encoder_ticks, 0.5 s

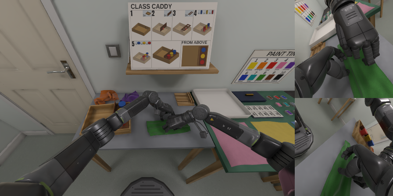R joints 45 51 -61 103 -90 56 115, 414 -148 27, 20 7 -98, -14 99 4, 36, tips 15 21 125, 23 72 126, 6 72 125, -10 40 66, -21 39 59. L joints 57 -2 -59 57 72 -65 -38, 491 -130 27, -10 -4 -99, -14 99 -2, 36, tips 15 -21 125, 23 -72 126, 6 -72 126, -10 -40 66, -21 -39 60. Torso joints 297. Base. Head 0 42. Camera 94 -2 612, 72 0 -70, 0 -100 0
2566,2624,1355,3221,1019,2688,3351,36,15,21,125,23,72,126,6,72,125,-10,40,66,-21,39,59,2697,2031,1375,2697,2866,1309,1612,36,15,-21,125,23,-72,126,6,-72,126,-10,-40,66,-21,-39,60,297,0,0,2048,2047,2525

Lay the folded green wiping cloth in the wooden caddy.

2564,2621,1352,3220,1008,2684,3352,37,15,21,125,23,73,126,6,72,125,-10,40,66,-22,39,59,2691,2032,1376,2698,2867,1314,1607,36,15,-21,125,23,-72,126,6,-72,126,-10,-41,65,-22,-39,59,297,0,0,2048,2048,2525
